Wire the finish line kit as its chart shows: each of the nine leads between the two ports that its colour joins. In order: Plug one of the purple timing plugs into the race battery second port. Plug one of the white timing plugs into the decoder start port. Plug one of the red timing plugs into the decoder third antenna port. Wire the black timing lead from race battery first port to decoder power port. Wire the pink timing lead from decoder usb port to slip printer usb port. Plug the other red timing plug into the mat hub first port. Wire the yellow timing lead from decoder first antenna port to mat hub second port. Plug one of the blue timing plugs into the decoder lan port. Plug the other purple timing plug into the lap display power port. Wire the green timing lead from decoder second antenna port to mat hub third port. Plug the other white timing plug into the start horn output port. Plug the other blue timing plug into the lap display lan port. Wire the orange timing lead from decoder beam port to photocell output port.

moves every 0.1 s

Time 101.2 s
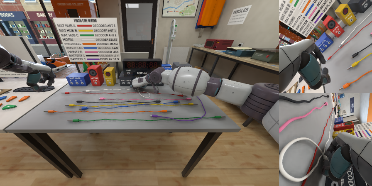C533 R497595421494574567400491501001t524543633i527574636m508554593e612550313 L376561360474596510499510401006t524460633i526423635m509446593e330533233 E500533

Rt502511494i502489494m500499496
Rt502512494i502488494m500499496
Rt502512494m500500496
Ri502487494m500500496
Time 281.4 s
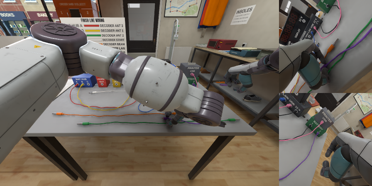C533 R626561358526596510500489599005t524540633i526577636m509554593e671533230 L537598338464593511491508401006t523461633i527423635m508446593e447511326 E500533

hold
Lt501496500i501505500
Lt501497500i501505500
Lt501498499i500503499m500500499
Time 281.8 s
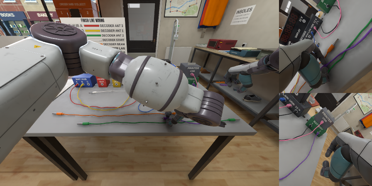C533 R626561358526596510500489599005t524540633i526577636m509554593e671533230 L537598338464593511491508401000t524457634i527428636m508446593e447511326 E500533

Lt501495497i501506497m500500496
Lt502491496i502508496
Lm500500496
Lm500500496
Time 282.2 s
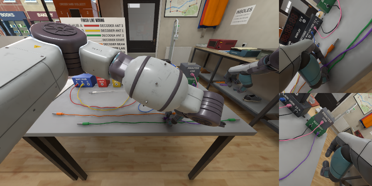C533 R626561358526596510500489599005t524540633i526577636m509554593e671533230 L537598338464593511491508401000t524457633i528428635m508446589e447511326 E500533

Lm500500496
Lm500500496
Lm500500496
hold
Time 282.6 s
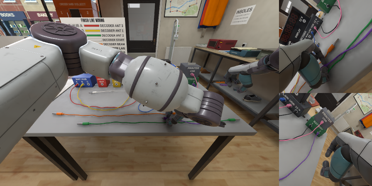C533 R626561358526596510500489599005t524540633i526577636m509554593e671533230 L537598338464593511491509401000t524457633i528428635m508445583e447511326 E500533

L500499500m501500496
L500493500
L500484501t501493497i500507497m500499497
L500477501500501500500t501496498i500505498e497483495
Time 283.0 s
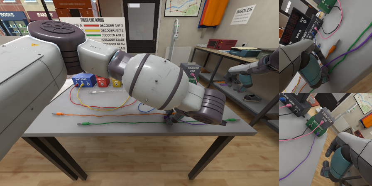C533 R626561358526596510500490599005t524540633i526577636m509554593e670533230 L536595338464593511491508401000t524456633i528428636m509445579e446509325 E500533

L501474499500506500500i500504498
L502475498499512500500m500500501
L502478499499516500500
L502480500499518500500
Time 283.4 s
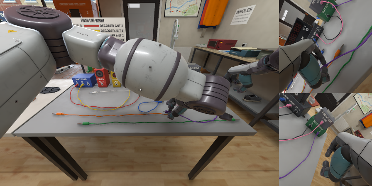C533 R626561358526596510500489599005t524540633i526577636m509554593e670533230 L537584338466593516476508403000t524457633i527428636m509445579e440502323 E500533

L502481499499519500500t501495498i501505497e476489494
L502482500499519500500t501494498i501506497m500500499e475491494
L503481504499519500500t501493497i501507497e474493494
L504481511498519500500t501492497e473495494
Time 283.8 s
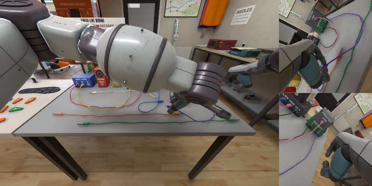C533 R626561358526596510500489599005t524540633i526577636m509554593e670533230 L539577339470592524450506413000t524457633i527428636m509445579e431498321 E500533

L505481521498519500500t501492496i501509496
L506481529498519499500
L506480538498519499500
L506479546499518499500e481507498
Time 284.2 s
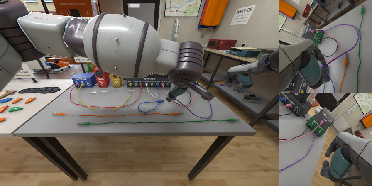C533 R626561358526596510500489599005t524540633i526577636m509554593e671533230 L542568350477593529428504430000t523457633i527429636m509445579e421499319 E500533

L506480550499517499500e487506499
L506481552499515499500e493508501
L506483553499514499500e498510503
L506484553499514499500
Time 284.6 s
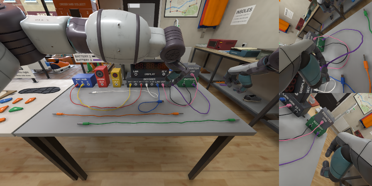C533 R626562358526596510500489599005t524540633i526577636m509554593e671533230 L544560371484593532414503448000t523457633i527429636m509445579e418502319 E500533

L506486554499515499500
L505488554499516499500
L504491554499517500500e517523510
L504493553500518500500e522523510
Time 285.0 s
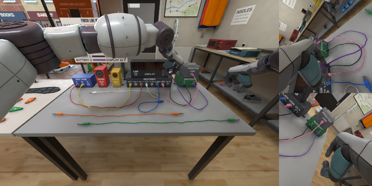C533 R626561358526596510500489599005t524540633i526577636m509554593e671533230 L547554394491594533405502469000t523457633i527429636m509445579e424510323 E500533

L504496548500519499500e526527511
L502500542500518499500e528526510
L500504532500513500500
L500505523501507500500
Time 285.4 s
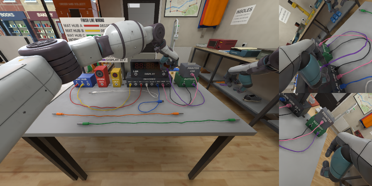C533 R626561358526596510500490599005t524540633i526577636m509554593e670533230 L548554412500595532400502493000t523457633i527429636m509445579e435520327 E500533

L501503512
hold
Lt502493497i502507496
L499500499t501495498i501505497
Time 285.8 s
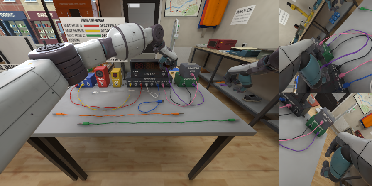C533 R626561358526596510500489599005t524540633i526577636m509554593e670533230 L548555415501594533400502495000t523457633i527429636m509445579e438522327 E500533

L499502500t502496499i501504498
L500509500m500500501
L500517499
L499525500499501501500t500496498e498511501
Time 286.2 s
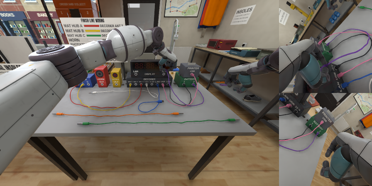C533 R626561358526596510500489599005t524540633i526577636m509554593e670533230 L548558415500594533400502495000t524457634i527429636m509445579e437524328 E500533

L498529503e499512501
L499524507499500500500
L500515510499500500500
L501506507
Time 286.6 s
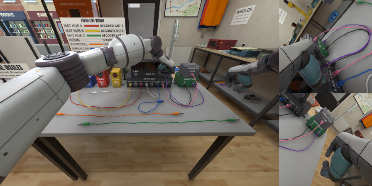C533 R626562358526596510500490599005t524540633i526577636m509554593e671533230 L548568417500595532400501496000t523457633i527429636m509445579e439528328 E500533

hold
Lt501496498
L499499500
hold
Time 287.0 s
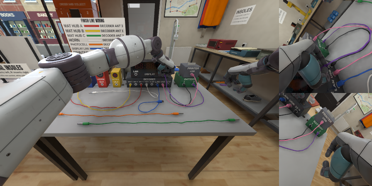C533 R626561358526596510500489599005t524540633i526577636m509554593e671533230 L548568418500595532400501496000t524457633i527429636m509445579e439529329 E500533

hold
L500500502t501494498i501506497m500500501
L500500504499499500500t501492497i501508496
L500501505t501492496m500500499
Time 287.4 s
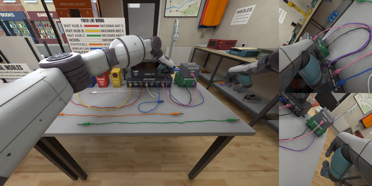C533 R626562358526596510500490599005t524540633i526577636m509554593e671533230 L548568419500595531400501496000t524457633i527429636m509445580e440529329 E500533

L501501505t501491496i501509495
L501500504
L500499504i502509495
L500500505t501489495i502511494
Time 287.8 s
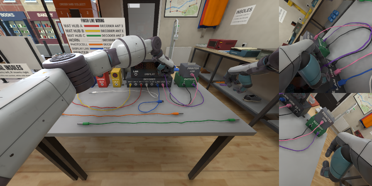C533 R626561358526596510500489599005t524540633i526577636m509554593e670533230 L548569420500595531400501495000t524457633i527429636m509445579e442529329 E500533

L499500505t501487494i502512493
L499500506t502486493i503514492
L499500506t501484492i503515491
L499501506t501482491i503517490
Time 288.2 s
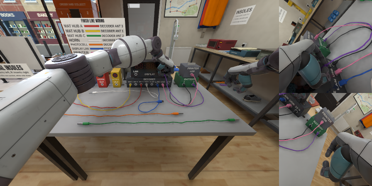C533 R626561358526596510500489599005t524540633i526577636m509554593e670533230 L548568421500595531400501495000t525457633i527429636m509445579e443530329 E500533

L498501507
Lt500481490
hold
hold
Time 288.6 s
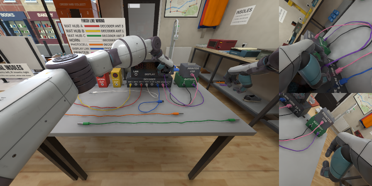C533 R626561358526596510500489599005t524540633i526577636m509554593e671533230 L548568422500595531400501495000t526457633i533431635m509445579e444530329 E500533

Lt500485493i497514491
Lt500495498i499504498
L500501503t500501500i499500500
Li500499500
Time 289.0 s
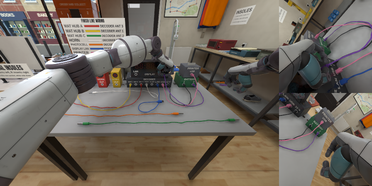C533 R626561358526596510500489599005t524540633i526577636m509554593e671533230 L548568422500595532400501496000t526458634i533430636m509445579e444530329 E500533

Lt500501500i500499500
L500501502i500499500
Lt499503500i498495500m500500505
Lt499505500i499492500m500500506
